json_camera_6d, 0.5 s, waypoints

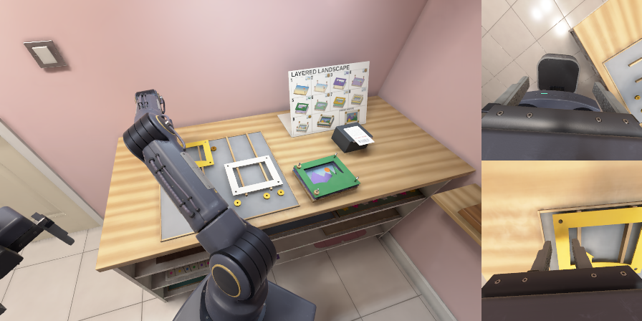R -323 -58 898, 0 67 74, 96 -20 18, 34. L -361 191 367, 0 67 74, 43 -67 61, 110. Base. Head -64 48. Camera 692, 0 -67 -74
{"right": {"position": [-0.323, -0.058, 0.898], "rotation": [-0.271, -0.713, 0.647, 0.963, -0.198, 0.185], "gripper": 0.034}, "left": {"position": [-0.361, 0.191, 0.367], "rotation": [-0.903, -0.319, 0.289, 0.431, -0.668, 0.607], "gripper": 0.110}, "base": [0.000, 0.000, 0.000], "head": [-1.126, 0.833]}

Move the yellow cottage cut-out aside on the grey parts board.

{"right": {"position": [-0.320, -0.028, 0.921], "rotation": [-0.268, -0.713, 0.647, 0.963, -0.201, 0.178], "gripper": 0.034}, "left": {"position": [-0.361, 0.191, 0.367], "rotation": [-0.903, -0.320, 0.288, 0.431, -0.668, 0.607], "gripper": 0.110}, "base": [0.000, 0.000, 0.000], "head": [-1.123, 0.834]}
